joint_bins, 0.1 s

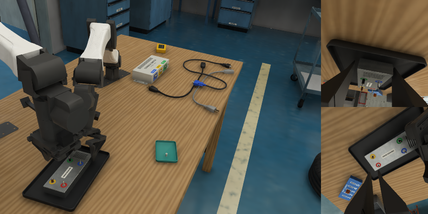R joints -1 22 78 78 88 1, 395 -297 121, 3 4 -100, 3 100 4, 15. L joints 55 52 55 44 81 -14, 366 -168 19, 15 -47 -87, 95 32 -2, 75. Camera 905 -619 635, -44 72 -53, 82 57 8

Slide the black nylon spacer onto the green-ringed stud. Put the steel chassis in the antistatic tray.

128 128 128 128 128 128 50 128 122 129 133 128 127 254
